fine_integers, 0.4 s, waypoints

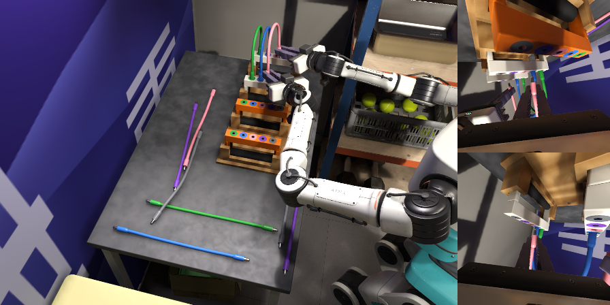R 818 -116 176, 95 -5 -32, 3 100 -7, 13. L 745 17 181, 90 -29 -31, 32 95 5, 13. Base. Camera -34 850 1120, 49 -41 -77, -64 -77 0
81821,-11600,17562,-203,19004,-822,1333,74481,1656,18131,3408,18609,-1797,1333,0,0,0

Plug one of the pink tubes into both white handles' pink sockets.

84303,-13281,17975,62,18301,-50,31,75704,-868,17898,2781,18146,-2128,32,-2,0,1
